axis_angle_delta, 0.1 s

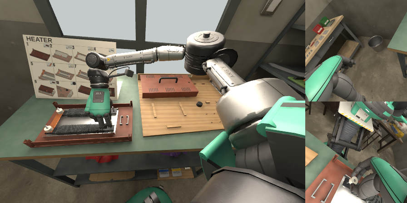R 430 -79 76, 1 0 -100, -88 48 -1, 14, tips 15 32 124, 24 62 125, 6 60 125, -10 43 56, -22 42 51. L 377 424 166, -1 0 -100, -85 -52 1, 96, tips 15 12 123, 21 -106 124, 4 -106 125, -13 -107 122, -28 -104 102. Base. Head -35 37. Camera 139 -50 449, 55 -46 -70, -57 -82 9

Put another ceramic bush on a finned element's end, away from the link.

right position: 0.0 0.0 -0.4; gripper: 0.0; thumb: 0.1 1.0 -0.3; index: -0.1 -0.5 -0.2; middle: 0.0 -0.6 -0.3; ring: 0.0 -0.1 0.0; little: 0.1 0.0 0.0
base: 0.0 0.0 0.0
